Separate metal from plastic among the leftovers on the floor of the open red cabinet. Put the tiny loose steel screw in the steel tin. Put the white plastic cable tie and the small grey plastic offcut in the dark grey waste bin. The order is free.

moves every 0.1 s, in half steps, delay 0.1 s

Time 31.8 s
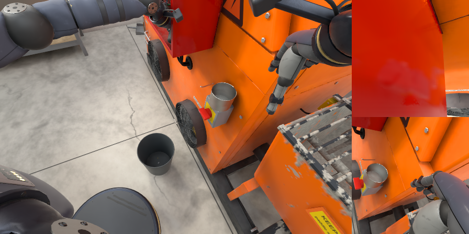C555 R550560312500600500536500593096t515488623i521606624m504606625r487607622l472604602e550533212 L506603409512599495436504423000t518462605i520448606m507456571r490460562l479461556e417554349

Lt499501501i499499501
Lt500499499i500501499r500499500l500499500
Lt501498498i501503498m500500497r500500497l500500497
Lt501496498i501504498
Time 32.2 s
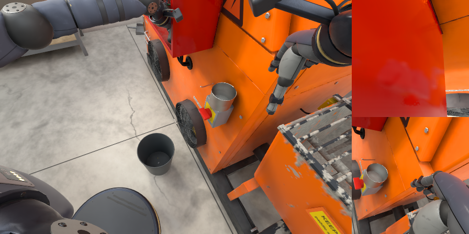C555 R550560312500600500536500593096t515488623i521606624m504606625r487607622l472604602e550533212 L506603409512599495436504423000t518462606i519448607m506457574r490460566l479460559e417554349

Lm500500497r500500497l501500497
L500502500i500503499m500500497r500500497l501499498
Lm500500497r500500497l501499498
Lm500500497r500500497l500500498
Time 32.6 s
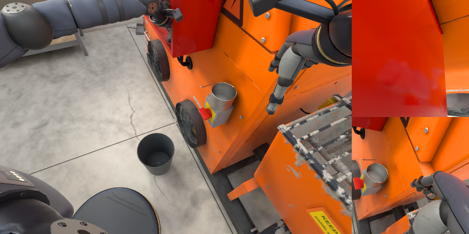C555 R550560312500600500536500593096t515488623i521606624m504606625r487607622l472604602e550533212 L506603409512599495436504423000t518462606i519449607m506457569r490460562l479460556e417554349

L500498500m500500497l500500498
L500494500
L500488500m500499498r500499498l500499498
L497482500500500497500t500498499r499499499l500499499
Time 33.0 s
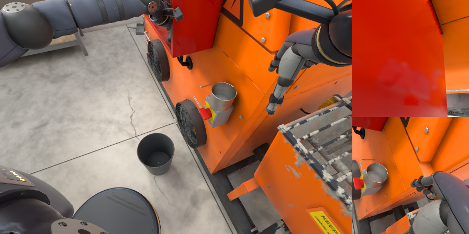C555 R550560312500600500536500593096t515488623i521606624m504606625r487607622l472604602e550533212 L506603409512599495436504423000t518461606i519449608m506456566r490460559l479460553e417553349

L497478500498500496500i501502499m500500501r499498500l500500501
L497478500497500495500r500499501
L498484499i500502499m500500502r500500502
L497492500498500499500
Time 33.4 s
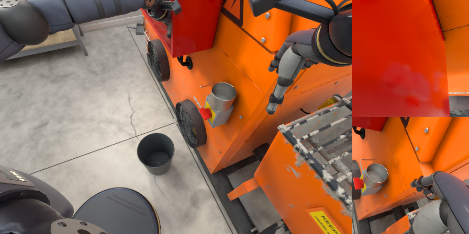C555 R550560312500600500536500593096t515488623i521606624m504606625r487607622l472604602e550533212 L506598409515599494436505423000t518461606i520449608m506456566r490458559l478459554e415551350

Lm500500501
hold
L500500500l501500501
L497500500498502499500
L492498504494504495500
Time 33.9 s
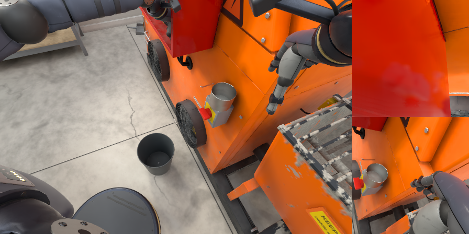C555 R550560312500600500536500593096t515488623i521606624m504606625r487607622l472604602e550533212 L506598409515599493436505423000t518461606i519449608m506456567r490459560l478460554e415551350

L485498506492506491500
L482498506490506490500
L481496508490506490500
L485496506492506491500
